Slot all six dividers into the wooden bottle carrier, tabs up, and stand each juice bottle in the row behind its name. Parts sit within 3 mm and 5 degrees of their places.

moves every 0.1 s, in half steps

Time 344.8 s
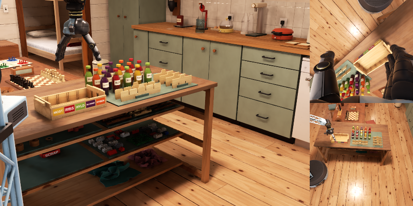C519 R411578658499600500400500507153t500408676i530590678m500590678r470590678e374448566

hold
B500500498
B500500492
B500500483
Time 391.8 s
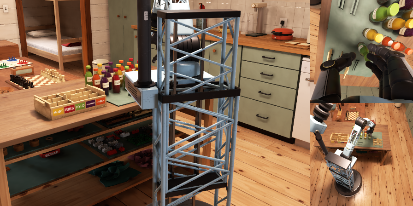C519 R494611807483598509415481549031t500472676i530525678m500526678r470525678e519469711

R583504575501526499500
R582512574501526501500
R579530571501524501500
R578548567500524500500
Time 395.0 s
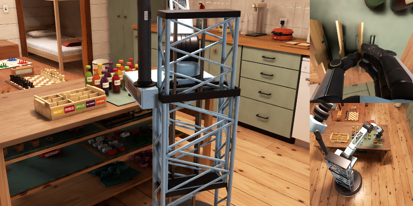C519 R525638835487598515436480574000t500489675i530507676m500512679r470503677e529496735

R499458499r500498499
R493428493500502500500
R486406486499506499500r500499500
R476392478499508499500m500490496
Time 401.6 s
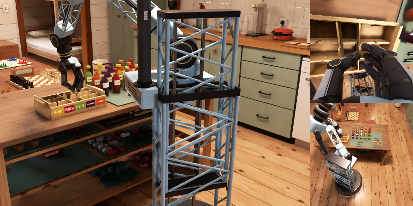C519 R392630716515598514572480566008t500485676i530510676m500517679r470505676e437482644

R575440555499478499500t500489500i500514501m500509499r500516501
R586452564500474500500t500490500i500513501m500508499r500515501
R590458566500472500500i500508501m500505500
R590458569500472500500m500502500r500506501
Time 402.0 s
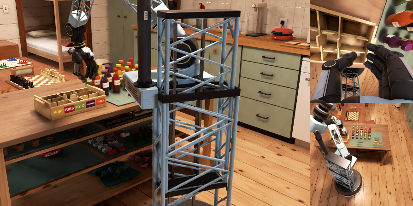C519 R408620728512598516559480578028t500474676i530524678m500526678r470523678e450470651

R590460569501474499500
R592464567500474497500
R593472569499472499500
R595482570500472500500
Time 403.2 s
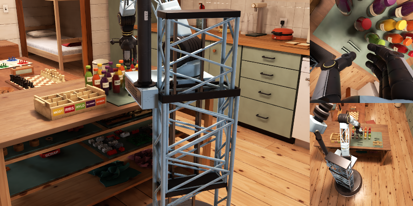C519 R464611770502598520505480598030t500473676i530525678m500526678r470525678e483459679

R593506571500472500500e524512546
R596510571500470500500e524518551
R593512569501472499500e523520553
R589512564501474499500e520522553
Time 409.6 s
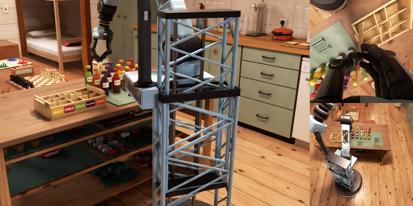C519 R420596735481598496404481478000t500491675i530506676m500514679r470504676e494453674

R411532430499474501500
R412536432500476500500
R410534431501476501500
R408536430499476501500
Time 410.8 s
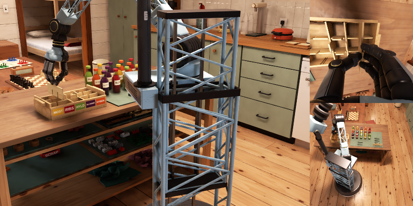C519 R370618697486598487425481437000t500491675i530506676m500514679r470504676e459472676

R492506491500498503500
hold
hold
R500498500
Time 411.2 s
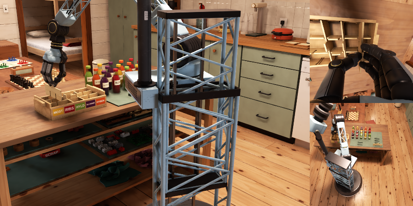C519 R368619695486598487426481435000t500491675i530506676m500514679r470504676e459472677

hold
R500504500
R501516499
R503526497501500499500
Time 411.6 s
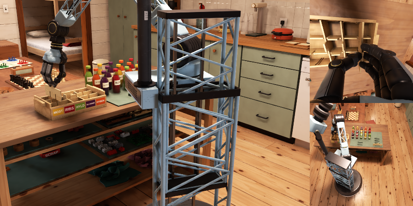C519 R368620694486598487426480436000t500491675i530506676m500514679r470504676e458473677

R503532497t500506498m500488495
R503532497
R503534500
R501536501501498501500
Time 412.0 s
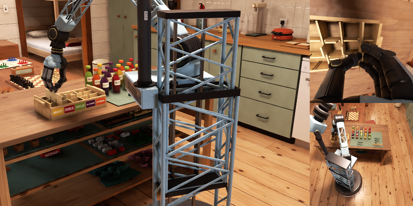C519 R369627694486598487426481435000t500490676i530506676m500514679r470504676e455476678

R500544500
R500548500
R500544500
R500532500
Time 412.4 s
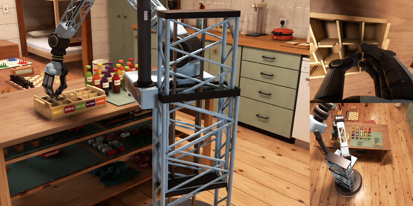C519 R369637694486598488427481435000t500491676i530506676m500514679r470504676e451481681

hold
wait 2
R500504500t500505498i500499500m500490496
Rt500502499m500496499
Rt500499500i500501500m500501500
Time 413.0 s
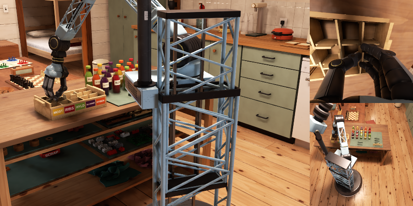C519 R369638694486598488427481435001t500490676i530505676m500514679r470504676e451482682

R501500501r500501500
R503478500t500499500i500502500m500501500r500502500
R510454504500502500500t500499500i500502500
R535444522500510500500t500497500i500504500m500502500r500504500
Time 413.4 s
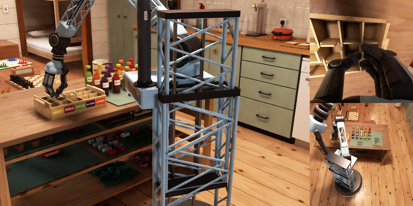C519 R370633695486598488426481436004t500489676i530507676m500516679r470505676e453479681

R564452544500516500500t500492500i500508501m500506499r500509501e552454494
R586472559500522500500t500489500i500511501m500509499r500513501
R596486563500524500500t500488500i500514501m500510499r500515501
R600498565499526499500t500489500i500512501m500509500r500513501
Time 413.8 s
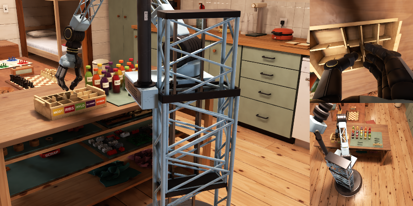C519 R387627707483598491417481448023t500478676i530520677m500525678r470519677e464471681

R600498567499526499500m500505500
R599498566499526499500m500501501
R599498566500524500500m500499500r500502500
R602498566500524500500m500498500
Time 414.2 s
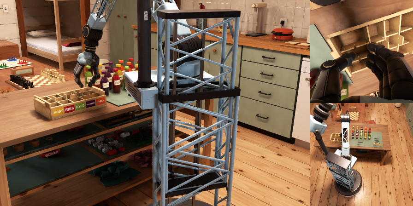C519 R408627720482598493409481464032t500473676i530525678m500527678r470525678e476466687

R602498566500526500500r500501500e548484515
R599498566501526499500
R598498564501524499500m500499500
R600498567499524499500
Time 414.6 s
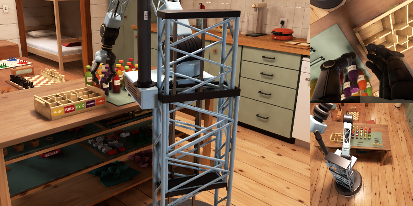C519 R428627734481598497404481481031t500473676i530525678m500526678r470525678e487463690

R600498567499526499500
R599498566500526500500
R599498563501526499500
R602500566501526499500
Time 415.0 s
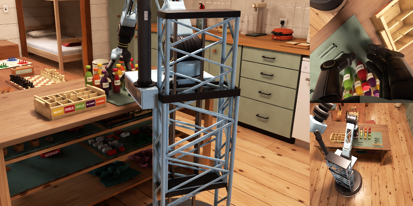C519 R449626748481598500402481499030t500473676i530525678m500526678r470525678e498462695

R600502567500526500500
R599502566500524500500e539504521
R599500566500524500500
R598500564500526500500
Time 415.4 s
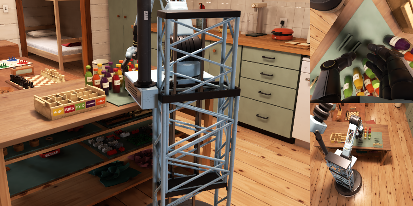C519 R469626761481598504403480517030t500473676i530525678m500526678r470525678e507462699

R599502566501526499500
R600502567501526499500
R599500566500526500500
R599500566500526500500
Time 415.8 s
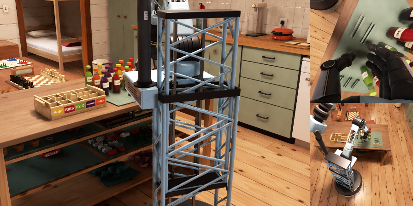C519 R489627775482598507408480535030t500473676i530525678m500526678r470525678e516464704

R600502565500526500500
R599500566501524499500e526516525
R599500566501524499500e523518525
R598502564501526499500e526520527
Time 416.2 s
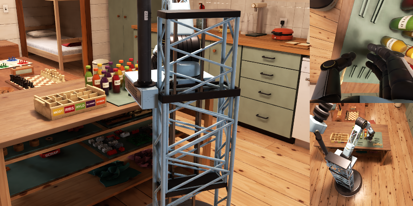C519 R510627789483598510416481551030t500473676i530525678m500526678r470525678e522467709

R598502564500526500500e530522529
R600500565500526500500e530524529
R599500566501526499500e529526530
R596500563501524499500e529528530
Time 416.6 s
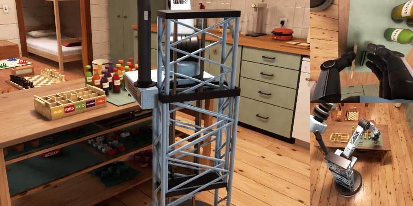C519 R530627803486598513427481565030t500472676i530525678m500526678r470525678e529473716

R592500561503524500500e526530530
R575502550501520501500
R554500537501514499500
R528500518501508499500
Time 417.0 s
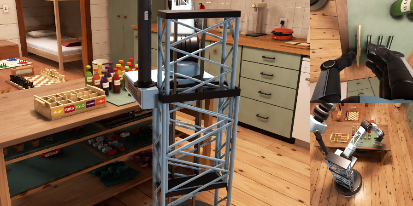C519 R544628812487598515435481574030t500472676i530525678m500526678r470525678e533478721

hold
hold
R500498500
hold
R500500500
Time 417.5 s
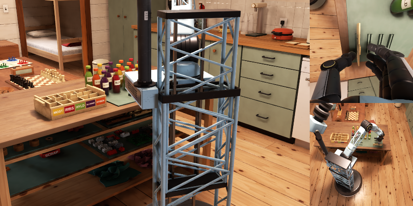C519 R545627812487598515436480574030t500472676i530525678m500526678r470525678e533478721

R500508500t500504500i500497500m500496500r500497500
R500520503500498500500t500505500i500496500m500495500r500495500
R500534503t500505500i500495500m500495500
R500542500t500505500i500495500m500495500r500495500
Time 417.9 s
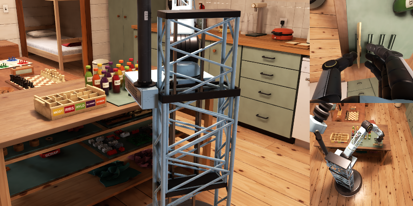C519 R545632813487598515435480574021t500477676i530521678m500521678r470521678e534480723

R500540500t500505500i500495500m500495500r500495500
R500530500500500500500t500505500i500495500m500495500r500495500
R500518500t500505500i500495500m500495500r500495500
R500508500t500505500i500495500m500495500r500495500
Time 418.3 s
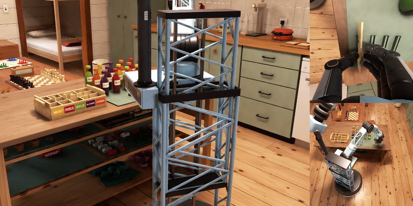C519 R545638813487598515435480574011t500482676i530516678m500516678r470516678e535484726

Rt500505500i500495500m500495500r500495500
Rt500505500i500495500m500495500r500495500
Rt500505500i500495500m500495500r500495500
Rt500502500i500495500m500498500r500495500
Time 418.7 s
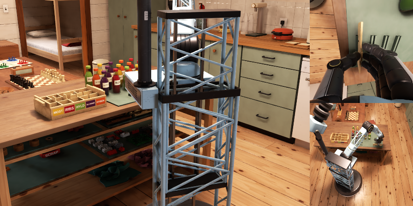C519 R545638813487598515435480574002t500486676i530510678m500512679r470510678e536484726

Rt500502499i500500499m500498499r500499500
Rt500505497i500499499m500496498r500499499
Rt500509496i500498498m500494497r500498498
Rt500509496
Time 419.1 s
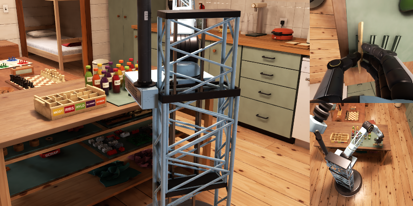C519 R545638813487598515435480574001t500488675i530508677m500512679r470508677e535484726

R499490499i500497499m500493497r500498499
R499472499m500492497
R486450491500504500500
R468436478500510500500m500491497r500499500
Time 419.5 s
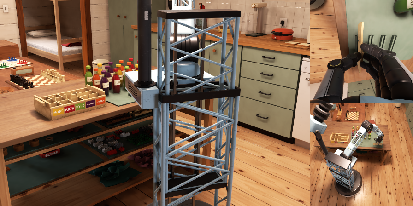C519 R543631812487598515437480575000t500489675i530506676m500513679r470506676e534481724

R443434463500518500500
R420444452500524500500
R409456443499528501500
R405462441497530500500e418456440
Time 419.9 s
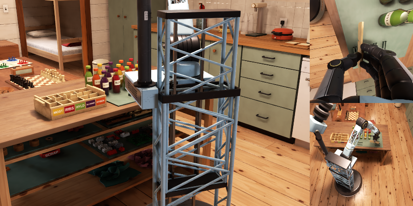C519 R527620802490598518451480585000t500489675i530506676m500513679r470506676e523470712

R409460443499530499500e415460437
R408462444500528500500e431462436
R411462444500528500500e456464434
R411462444497528500500e472464436
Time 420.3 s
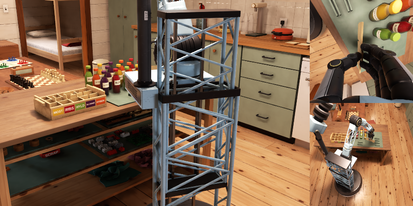C519 R511613791494598519467480592000t500489675i530506676m500513679r470506676e509461698

R407460443497528500500e479466437
R405458444500528500500e482468437
R407460443500528500500e483472439
R407460443499530501500e487476443
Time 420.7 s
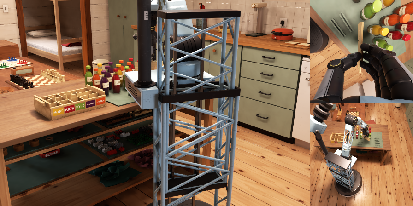C519 R490604778498598520489480597000t500489675i530506676m500513679r470506676e505454685

R405462441499530501500e493478449
R407460443499530501500e494480453
R409464443499530499500e485486456
R407472443497530500500e470492460
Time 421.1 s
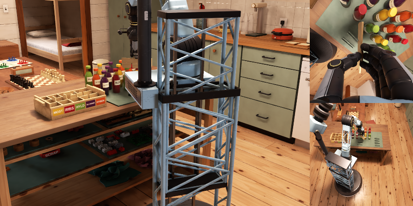C519 R471596766503598520510480597000t500489675i530506676m500513679r470506676e503450675

R404482443499530501500e461496462
R402490441500530500500
R404498440500530500500
R401500440500530500500t500506498m500490496
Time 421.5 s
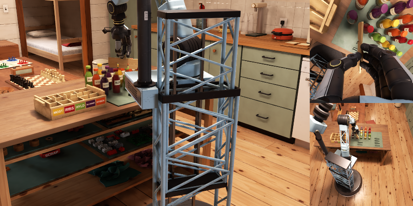C519 R453594755506598519528480594000t500489675i530506676m500513679r470506676e494450667

R401506440499530501500
R404516440499530501500
R407530443499530501500
R411546444500528500500
